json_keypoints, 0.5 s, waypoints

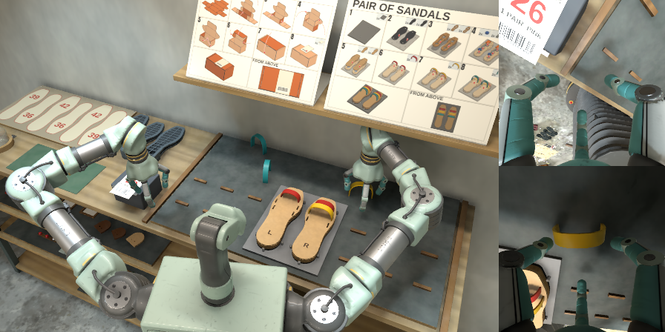R 585 -352 55, 0 0 -100, -57 -82 0, 97, tips 0 -56 146, 49 28 147, -49 28 147. L 453 297 125, 8 -7 -99, 73 -67 10, 77, tips 0 47 146, 40 -23 147, -40 -23 147. Base. Camera -485 -149 1076, 75 11 -65, 13 -99 -2
{"right": {"points": [585.4, -352.3, 174.8, 618.2, -303.8, 54.9, 552.0, -400.2, 54.8], "thumb": [0.0, -56.4, 146.5], "index": [49.1, 28.2, 146.8], "middle": [-48.8, 28.1, 146.9]}, "left": {"points": [443.9, 305.4, 244.6, 488.7, 264.8, 130.2, 417.5, 329.8, 120.3], "thumb": [0.0, 46.9, 146.4], "index": [40.4, -23.1, 146.7], "middle": [-39.9, -22.9, 146.5]}, "base": [0.0, 0.0, 0.000]}

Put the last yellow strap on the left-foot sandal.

{"right": {"points": [599.7, -349.3, 167.6, 631.7, -300.8, 47.4, 567.9, -399.1, 47.8], "thumb": [0.0, -55.8, 146.4], "index": [49.4, 28.3, 146.7], "middle": [-48.4, 27.7, 146.9]}, "left": {"points": [443.9, 305.3, 244.6, 488.7, 264.7, 130.2, 417.5, 329.7, 120.3], "index": [40.1, -22.9, 146.7], "middle": [-39.8, -23.5, 146.6]}, "base": [-0.1, 0.1, 0.000]}
